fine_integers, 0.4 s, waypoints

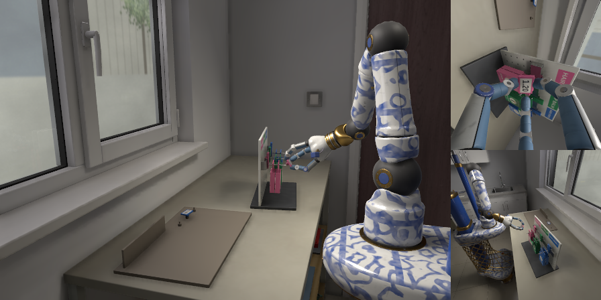R 368 -284 1038, 85 -13 -51, 40 -46 79, 30, tips 0 -21 147, 17 11 147, -24 13 146. Base. Camera 174 983 1351, 32 -92 -21, -95 -33 -2
36793,-28412,103797,20123,11157,10412,3012,0,-2140,14691,1711,1104,14741,-2399,1326,14626,0,0,0

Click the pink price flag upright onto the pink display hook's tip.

33305,-33709,102351,17678,9410,13222,1519,0,-1177,14311,842,-82,14161,-2427,1339,14636,-17,-15,1
